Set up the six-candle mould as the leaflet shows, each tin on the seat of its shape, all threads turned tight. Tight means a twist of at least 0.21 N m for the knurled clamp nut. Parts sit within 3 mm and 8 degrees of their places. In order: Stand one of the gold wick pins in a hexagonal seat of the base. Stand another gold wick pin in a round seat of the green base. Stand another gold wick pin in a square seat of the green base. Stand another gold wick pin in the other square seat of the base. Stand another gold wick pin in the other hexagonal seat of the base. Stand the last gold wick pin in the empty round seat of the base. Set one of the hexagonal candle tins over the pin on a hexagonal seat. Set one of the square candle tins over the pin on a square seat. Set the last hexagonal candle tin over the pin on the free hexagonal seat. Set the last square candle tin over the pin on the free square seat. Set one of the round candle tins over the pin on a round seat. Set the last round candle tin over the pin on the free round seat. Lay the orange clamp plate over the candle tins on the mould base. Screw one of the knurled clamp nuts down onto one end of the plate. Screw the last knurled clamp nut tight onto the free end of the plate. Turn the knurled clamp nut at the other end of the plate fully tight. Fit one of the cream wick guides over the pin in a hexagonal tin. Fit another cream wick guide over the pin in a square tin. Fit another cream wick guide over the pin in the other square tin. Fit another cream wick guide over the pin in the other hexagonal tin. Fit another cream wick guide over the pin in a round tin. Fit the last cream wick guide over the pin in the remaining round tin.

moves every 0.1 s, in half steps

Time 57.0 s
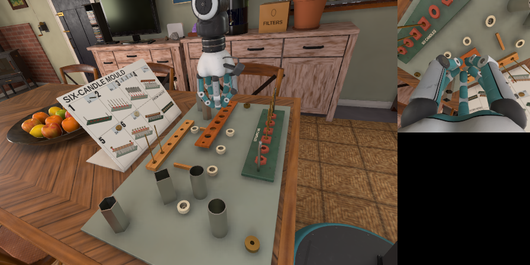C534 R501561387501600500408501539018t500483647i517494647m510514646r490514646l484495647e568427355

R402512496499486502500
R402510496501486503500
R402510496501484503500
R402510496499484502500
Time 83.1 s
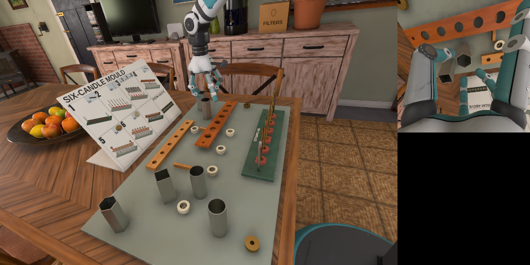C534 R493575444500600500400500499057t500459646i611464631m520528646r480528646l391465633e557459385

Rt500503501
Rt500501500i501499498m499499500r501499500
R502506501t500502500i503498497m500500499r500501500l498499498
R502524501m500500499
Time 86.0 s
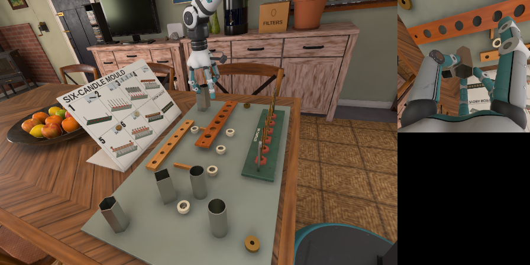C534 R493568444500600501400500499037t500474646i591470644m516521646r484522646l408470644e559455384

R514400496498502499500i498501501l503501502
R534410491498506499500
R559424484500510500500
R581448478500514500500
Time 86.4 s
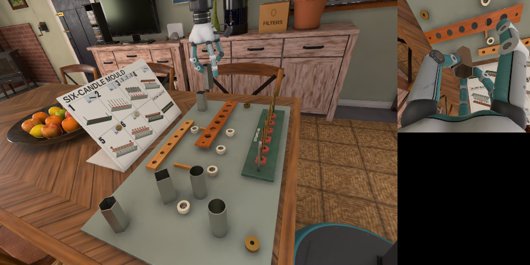C534 R500548442500600501400500503037t500474646i589471645m516521646r484522646l410471645e567441378

R594468474498518499500
R600480475498518499500m494494497r506495497l499500499
R600482475500518500500
R601484473500518500500
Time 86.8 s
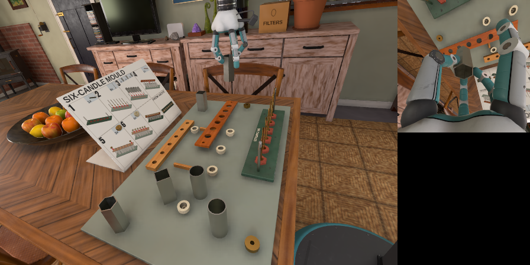C534 R518543437500600500401499515037t500474646i589471645m515521646r484522646l410471645e580428372

R600484471498518499500t500507497l501500500
R600484471498518499500
R601486473499518497500
R601494473499518497500
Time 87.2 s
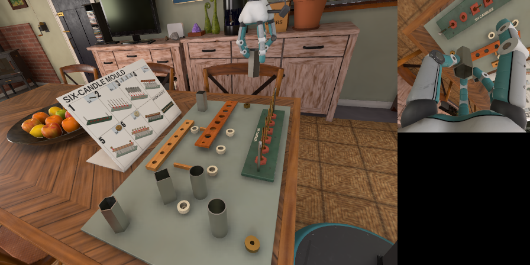C534 R539539431499600500404499528037t500474646i589471645m515521646r484522646l411471645e592419363

R593512476498518499500
R570546481500514500500
R545576488501508498500
R522592494
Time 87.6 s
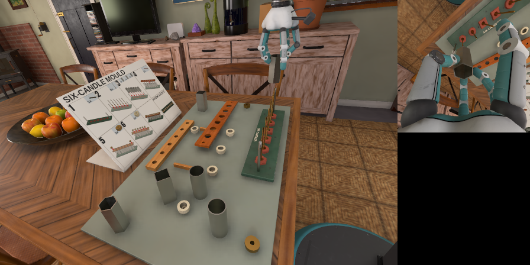C534 R557545427499600500408499539037t500474646i589471645m515521646r484522646l411471645e597417362

R507596499
R501598498
R501594498
R503582499
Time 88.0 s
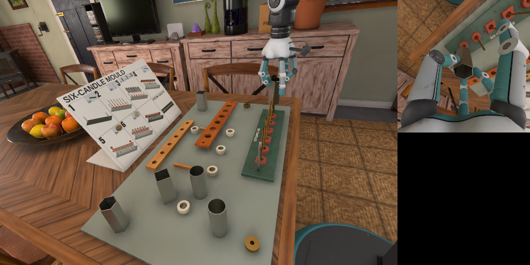C534 R558568426500600500408500540037t500474646i589471645m515521646r484522646l411471645e590425374

R503564499
R501536498
hold
hold
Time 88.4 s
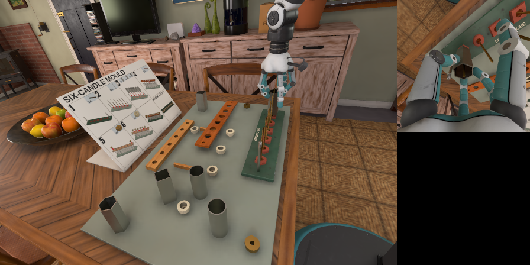C534 R558577427500600500408500540037t500474646i589471645m515521646r484522646l411471645e587429379

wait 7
R501502498
hold
hold
R503502499
R501510498500498500500
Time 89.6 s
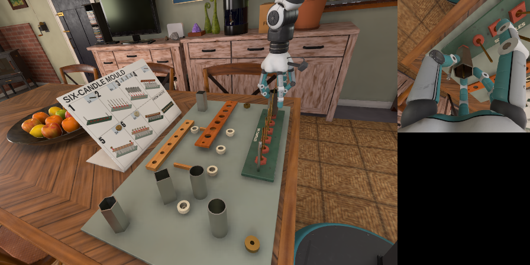C534 R558577426500600500408500540037t500474646i589471645m515521646r484522646l411471645e587429379

R500518500500496500500
R500520500
R501518498
R501516498
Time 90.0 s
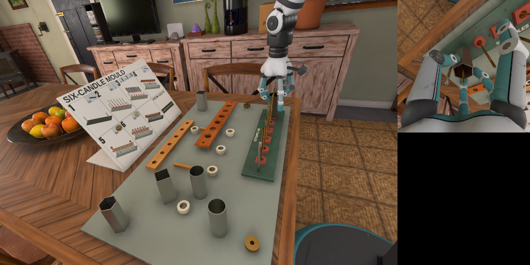C534 R558581426500600500407500538037t500474646i589471645m515521646r484522646l411471645e585432381

R503516499m493495496
R503512499
hold
hold
R501502498t500503499m497497499r503497499
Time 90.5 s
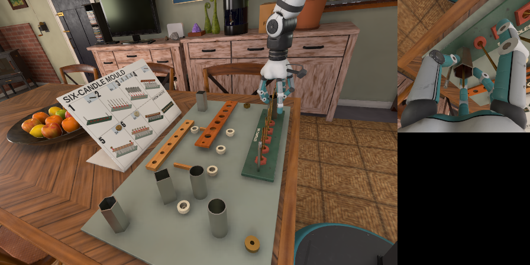C534 R558582426500600500407500538037t500474646i589471645m515522646r484522646l411471645e585433383

Rt500499500m500499500r500499500
Rm500501500r500501500
Rm500501500r500501500
Rt500499500m500501500r500501500
Rm501501500r500501500
Rt500495500i502499499m503504500r497504500l498500499
Rt500495500i512496493m503504500r497505500l488496494
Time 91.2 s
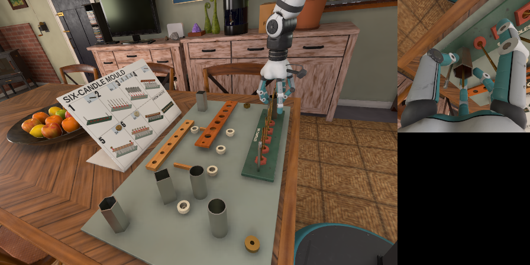C534 R558583426500600500407500538045t500470646i590471645m517525646r482525647l410471645e585433383

Ri513496492m503503500r498503500l484495491
Rt500498500i513496492m502502500l485495490
R502494501t500498500i511496492r499501500l489496492
R502468501t500496500i508497494m503503500r498503500l491497492
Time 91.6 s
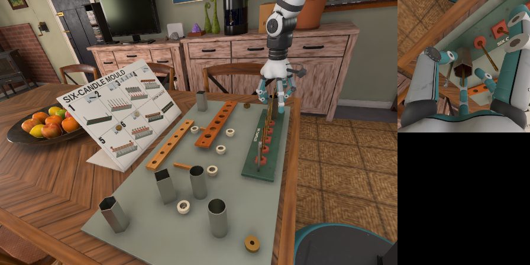C534 R558581426500600500407500538051t500466646i605466635m520527646r480528647l392465634e585433382

R499438502i507497494
R484418507i505498496
R464420516i504499497l498499498
R438450534
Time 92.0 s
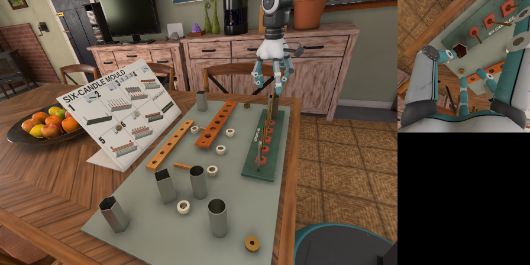C534 R554566428500600501407500538057t500463646i612463630m522529646r478530647l388464630e589425374

R418484546498502499500i501500499
R408506552
R408514552499502502500
R409516550
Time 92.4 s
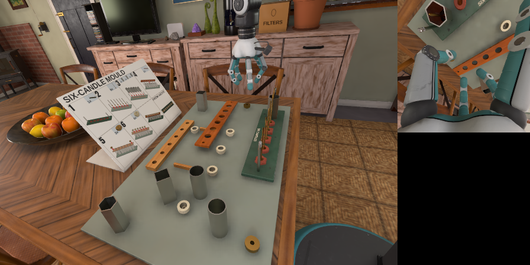C534 R532566440501600499408501539058t500463646i612464629m522530646r478530647l388463629e579434380

R411514549502502501500
R409516550502502501500
R409516550
R409516550501502503500
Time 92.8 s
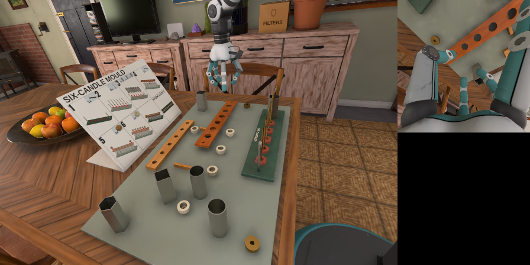C534 R514568450501600499408501540058t500463646i613463629m522530646r478530647l388463629e568448387

R411516549
R418514546
R422512542502502501500
R434516537
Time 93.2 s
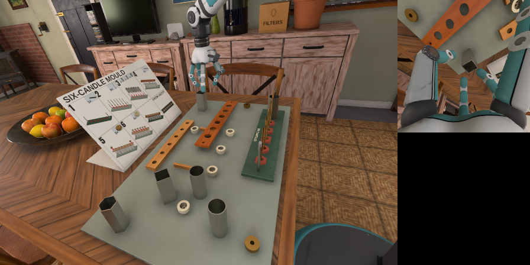C534 R494572461501600499409501542058t500463646i613463629m522530646r478530647l388463629e559467393

R447526530
R466524520
R486512508
hold
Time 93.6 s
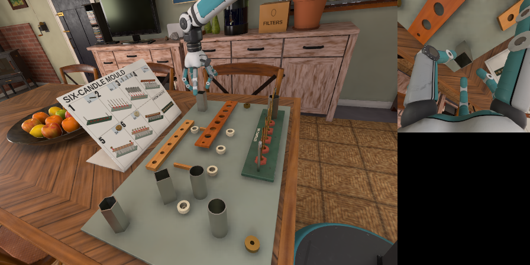C534 R487575465501600500409501542058t500463646i613463629m522530646r478530647l388463629e555483395

hold
hold
hold
R502522501
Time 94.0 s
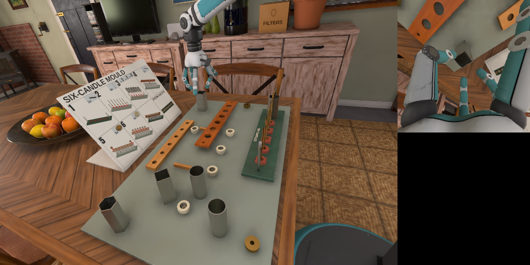C534 R487575465500600500409500542058t500463646i613463629m522530646r478530647l388463629e555483395

R502542501t500501500m499499500r501498500
R501552498t500500501m499500500r501499500
R501546498t500504499i499500502m498497499r502497499l501501502
R503528499t500501500i501500500m499499500r501499500l499500500
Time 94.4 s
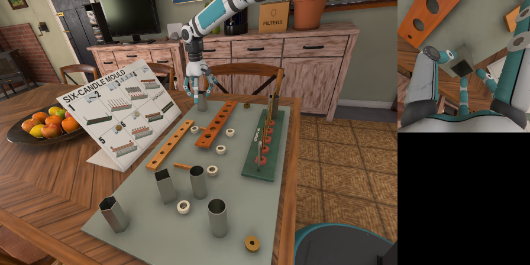C534 R487585465500600500409500542055t500464647i613463629m521529646r479529647l388463629e554490395

Rm500500501
Rt500503499i499500501m499498499r502497499l501500501
Rt500501500i500500499m499499500r501499500l501500500
Rt500504500m497497500r502496500l499500499
